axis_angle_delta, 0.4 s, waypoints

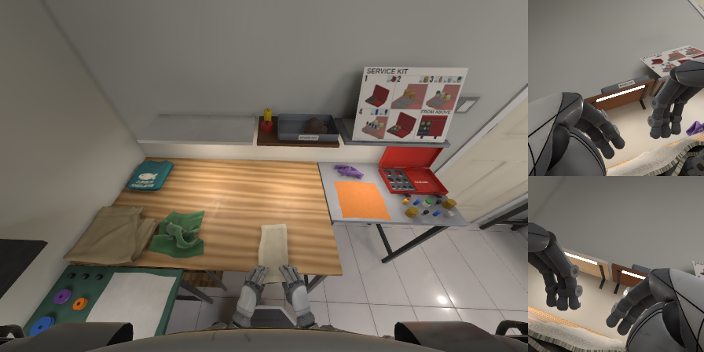R 313 -79 23, 79 37 -49, 53 -2 85, 40, tips 14 20 134, 25 76 136, 7 76 135, -11 77 131. L 307 -3 23, 75 -44 -48, -53 3 -85, 53, tips 12 -9 134, 25 -80 136, 6 -77 135, -11 -78 131. Base. Head 0 48. Camera 130 -1 837, 67 0 -74, 0 -100 0

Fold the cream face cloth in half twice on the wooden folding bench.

right position: -0.3 0.0 -0.4; gripper: 2.7; thumb: 0.1 0.6 0.0; index: 0.0 -0.9 0.0; middle: 0.0 -0.8 0.0; ring: 0.0 -0.8 0.0
left position: -0.2 0.1 -0.4; rotation: 0.14 0.99 0.02 0.6; gripper: 3.6; thumb: 0.1 -0.9 0.0; index: 0.0 1.0 0.0; middle: 0.0 0.8 0.0; ring: 0.0 0.8 0.0
base: 0.0 0.0 0.0
